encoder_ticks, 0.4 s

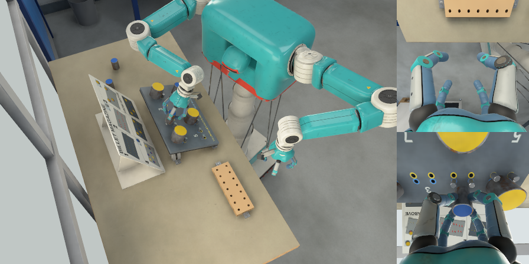R joints 81 27 -78 111 57 -99 73, 428 -58 157, 45 -14 -88, 82 46 34, 29, tips 0 -21 122, 20 0 122, 0 22 123, -22 0 122. L joints 96 102 -100 130 -80 75 -21, 324 402 215, 0 1 -100, 43 -90 -1, 70, tips 0 42 123, 42 0 123, 0 -42 123, -42 0 123. Torso joints 510. Base. Camera 926 605 1303, -38 -38 -84, -71 70 0
2975,2359,1160,3316,2702,926,2881,29,0,-21,122,20,0,122,0,22,123,-22,0,122,3142,3211,915,3530,1134,2897,1806,70,0,42,123,42,0,123,0,-42,123,-42,0,123,510,0,0,2048

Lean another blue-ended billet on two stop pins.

2959,2352,1145,3311,2679,935,2887,14,0,7,105,-14,0,98,-1,-16,95,15,1,95,3142,3212,915,3530,1134,2897,1806,70,0,42,123,42,0,123,0,-42,123,-42,0,123,510,0,0,2048
